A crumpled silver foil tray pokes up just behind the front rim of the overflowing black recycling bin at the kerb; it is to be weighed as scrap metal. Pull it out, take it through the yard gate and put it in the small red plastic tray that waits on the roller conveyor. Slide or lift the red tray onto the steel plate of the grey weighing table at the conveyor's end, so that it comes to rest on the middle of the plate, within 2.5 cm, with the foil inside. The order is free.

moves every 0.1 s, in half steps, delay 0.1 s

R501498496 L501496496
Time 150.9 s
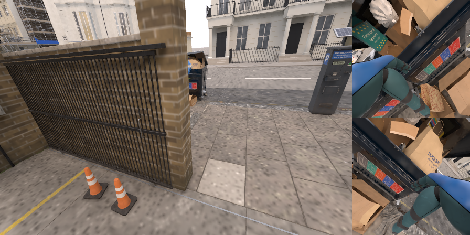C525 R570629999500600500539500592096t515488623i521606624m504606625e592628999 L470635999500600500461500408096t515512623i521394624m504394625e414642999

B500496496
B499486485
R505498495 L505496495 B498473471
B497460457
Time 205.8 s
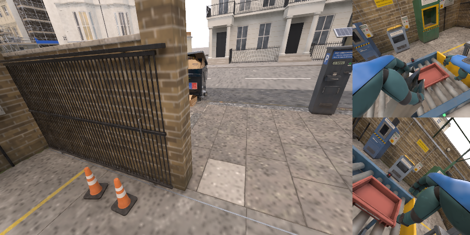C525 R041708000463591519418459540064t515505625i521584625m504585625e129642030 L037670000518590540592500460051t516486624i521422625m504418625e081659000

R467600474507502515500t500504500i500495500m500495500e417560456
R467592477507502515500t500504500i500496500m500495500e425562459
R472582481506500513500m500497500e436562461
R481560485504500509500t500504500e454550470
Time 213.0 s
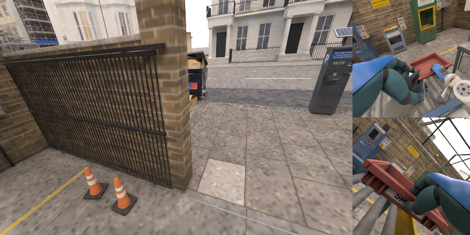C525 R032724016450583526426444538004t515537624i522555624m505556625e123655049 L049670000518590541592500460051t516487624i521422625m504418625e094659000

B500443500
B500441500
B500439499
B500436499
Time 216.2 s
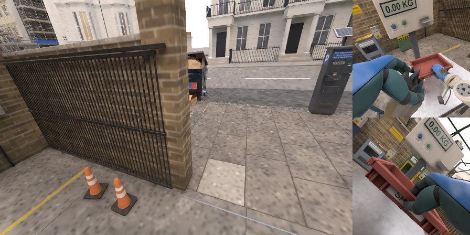C525 R123724216451583526427444539004t517537624i520556625m505555625e214655245 L140670166518590540591500458051t516487624i521422625m504418625e183659063

B500483500
Rt502522491 B500488500
B500492500
Li499510498
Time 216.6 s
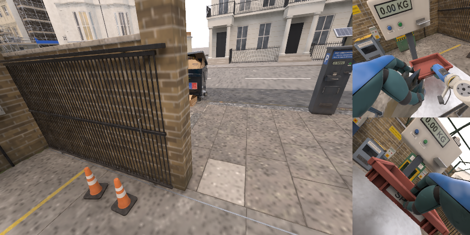C525 R126724223451583526427444539004t517537624i520556625m505555625e218655253 L143670173518590540591500458051t516487624i521422625m504418625e186659071

hold
hold
R501508496
R504526497500498502500t501521491m500491495
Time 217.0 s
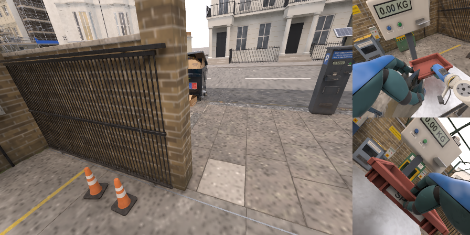C525 R127724223451583527427444539004t516537624i520556625m505555625e218655253 L144670173518590540591500458051t516487624i521423625m504418625e187659071

R504554497500494502500
R501574496500492502500e473546497
R501588492500492500500e470552493
R501588492500492502500e470558491
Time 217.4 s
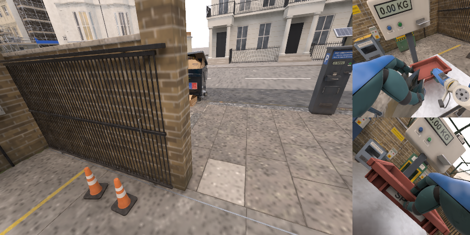C525 R126735222450583525426444537004t516537624i520556625m504554625e214661253 L144670173518590540591500458051t516487624i521423625m504418625e187659071

R503584491500494502500e472560493
R503574493500494502500e476556492
R503558495e482546493
R504544499e487538494
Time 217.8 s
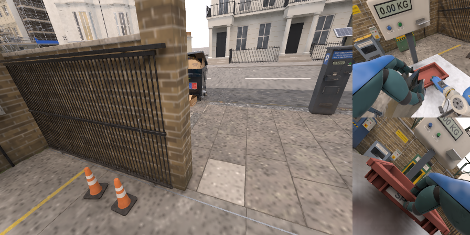C525 R126753220449583523424444533004t516537624i520556624m504554625e209673252 L144670173518590540591500458051t516487624i521423625m504418625e187659071

R502528500e491526496
R502514502e495514497
hold
hold
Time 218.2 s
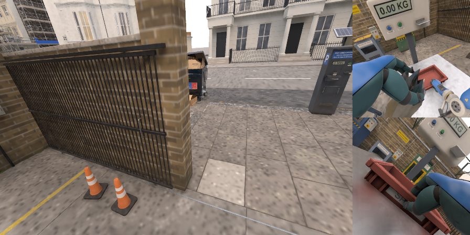C525 R126761220448583522424444533004t515537624i520556625m504554625e207678251 L144670173518590540591500458051t516487624i521423625m504418625e187659071

hold
R502498500t501521492
hold
R502500500500500500500t500511497i500494498m501495498
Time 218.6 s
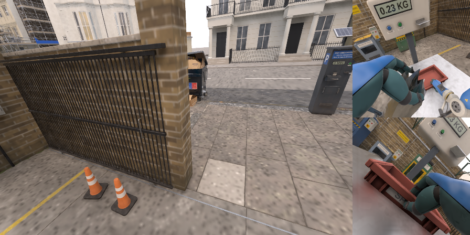C525 R126761220448583522424444533003t515537624i520556625m504555625e207678251 L144670173518590540591500458051t516487624i521423625m504418625e186659072

Rt501500500i500499500m500499500
Rt500498500i500502500m500502500
Rt500496500i500503500m500504500
Rt500490500i500510500m500510500
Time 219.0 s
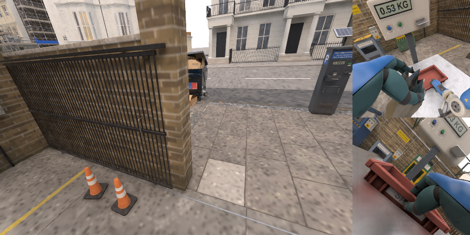C525 R126761220449583522424444533007t515535624i520558625m504556626e207679251 L144670173518590540591500458051t516487624i521423625m504418625e186659072

R502498502t500482500i500518500m500515499
Rt500488500i501513500m500514500
Rt500494500i501506500m500508500
hold
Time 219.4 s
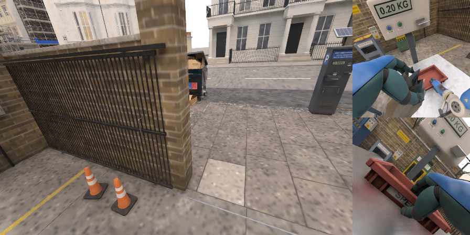C525 R126761220449583522424444533032t515523624i520571625m504568625e207679251 L144670173518590540591500458051t516487624i521423625m504418625e186659072

hold
R504494499 L501500506498500500500
R508488499 L498504511496500503500
R516476497 L490514524492500503500
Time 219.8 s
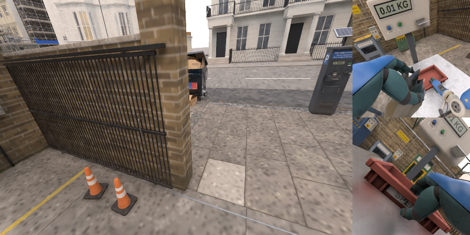C525 R126761220448583522424444533038t515520624i521574625m504573625e207679251 L144670173518590540591500458051t516487624i521423625m504418625e186659072

R523462494 L481524538489500506500
R530452497e516460509 L475534551485500507500
R534448506498500498500e521454513 L468540561481500509500
R535448524497500496500 L465546565479500510500
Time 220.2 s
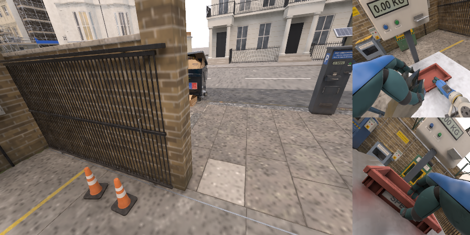C525 R129756219448583522424444533038t515520624i521574625m504573625e209673252 L140674178516593534591500458051t516487624i521423625m504418625e181657079

R535450545497500492500 L464546570479498510500
R535452567496500491500e555450555 L464548570479498510500
R533454581496500491500e564452562 L466548569479500510500
R535456589496500489500e573456564 L465548567479500510500
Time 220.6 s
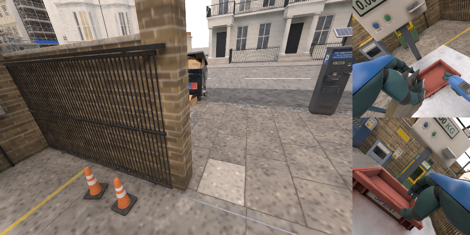C525 R137745227452585520422448534038t515520624i521574625m504573625e218663261 L131686193509598519591499459051t516487624i521423625m504418625e173654094

R533458592496500489500e579462563 L464548568482500511500
R533458594494502489500e581468556 L465548567482500511500
R531460590494502489500e580472550 L469548565482500511500
R531460590496500489500e581474542 L473550564481500509500
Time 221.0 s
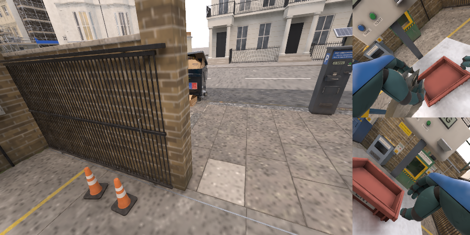C525 R143737246459589518418455536038t515520624i521574625m504573625e234655274 L123697206503600505591500459051t516487624i521423625m504418625e167654113

R533458590496500489500e584488546 L479554563479500510500
R533458592496500489500e586500547 L485560564481500509500
R531458592496502489500e581508544 L491562563481500509500t500484498
R531460592496502489500e576512537 L495564562483500509500
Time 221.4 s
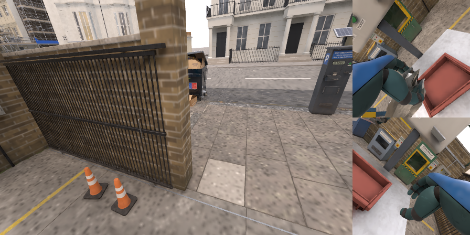C525 R150729264466593514415463537038t515520624i521574625m504573625e252652284 L117709219497599490591499459051t516487624i521423625m504418625e164657132

R531458590496500491500e571518534 L495566560483500509500
R531458590496500491500e565512523 L494568558483500509500
R530460586496500489500e554512517 L496566558481500509500
R526462579496500489500e543514514 L498562555483500509500
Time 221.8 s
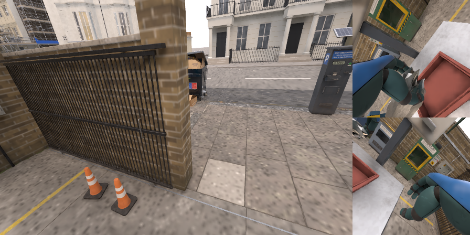C525 R156721283473596511412471539038t515520624i521574625m504573625e267654290 L116723232491597478591499459051t515487624i521423625m504418625e166664151

R525466571496500491500 L497554549485500509500
R521474557499500492500 L497544537489500508500
R515478536499500496500 L498530525493500505500
R507486515 L500514510496500503500
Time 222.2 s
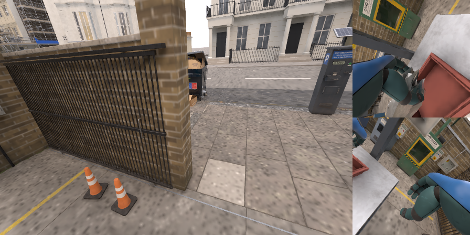C525 R161715299480598508411478539038t515520624i521574625m504573625e275657293 L114735242486593467591499459051t515487624i521423625m504418625e170675168

R503492504 L500504502
R502496498
hold
hold
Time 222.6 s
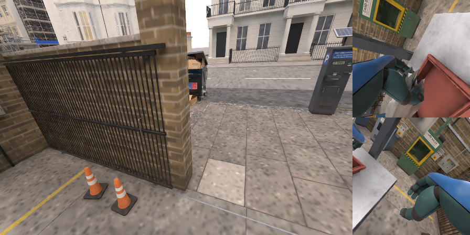C525 R162714302480598508411479539038t515520624i521574625m504573625e276657293 L114737244485593465591500459051t515487624i521423625m504418625e172678172

hold
L501494496
R501496494500500498500 L501494494
L501496494
hold
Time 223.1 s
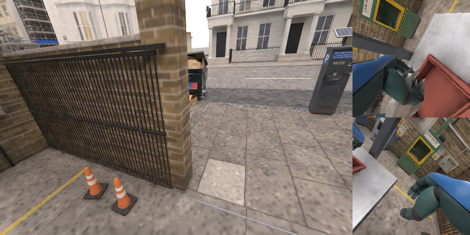C525 R162714301481598508410480540038t515520624i521574625m504573625e276657293 L114737244485593465591500459051t515487624i521423625m504418625e172678171

hold
hold
L501508496
L501520494
L501542492500498500500e499520506
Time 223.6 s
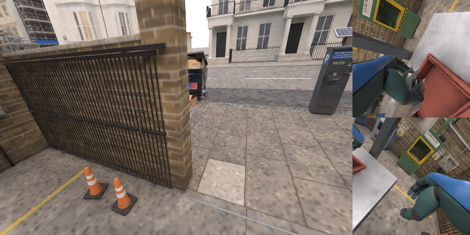C525 R162714301481598508410480540038t515520624i521574625m504573625e276657293 L114739243485593466591500459051t515487624i521423625m504418625e172678171

L501556492e499526508
L501562494
L501556494
L501546494
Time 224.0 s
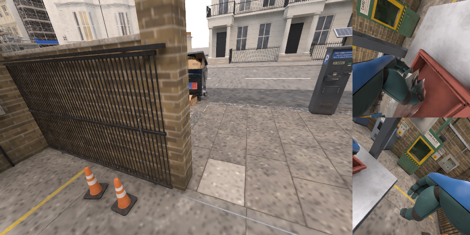C525 R162714301481598508410480540038t515520624i521574625m504573625e276657293 L114750243485593465592500460051t515487624i521423625m504418625e171683172

L501534496
L502522498
L502514498
hold
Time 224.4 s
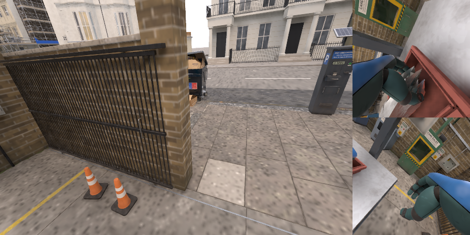C525 R162714301481598508410480540038t515520624i521574625m504573625e276657293 L114757242485593465592500460051t515487624i520423625m504418625e170687172

hold
hold
Lt500488499i500507500m500504500
Lt500496500i500502500m500501500
Lt500501500i500499500m500499500
